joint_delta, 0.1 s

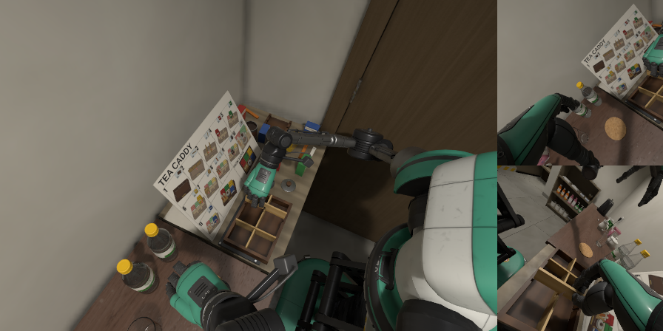R joints 46 45 -36 110 88 -81 -44, 444 -111 108, 3 5 -100, 2 100 5, 2, tips 16 37 124, 24 54 125, 7 54 125, -10 41 60, -22 40 55. L joints 65 56 -22 129 72 -104 36, 429 205 311, 0 0 -100, -96 27 0, 96, tips 15 12 123, 21 -106 124, 4 -106 125, -13 -107 122, -28 -104 102. Torso joints 237. Base. Camera 346 254 848, 21 -53 -82, -90 -42 4

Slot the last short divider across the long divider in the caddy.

R497500499497502500491498t501504499i499497499m500499499r500500500l500500500 B500500500
